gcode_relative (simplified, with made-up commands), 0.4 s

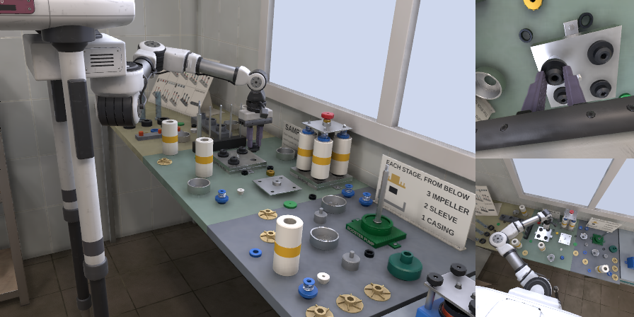R 733 103 88, 1 0 -100, -100 0 -1, 25. Base. Camera -38 -1109 588, 47 80 -36, 87 -49 4

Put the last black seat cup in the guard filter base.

G91 G1 X0.3 Y0.7 Z-6.2 A0.0 B0.0 C0.0 S21.2
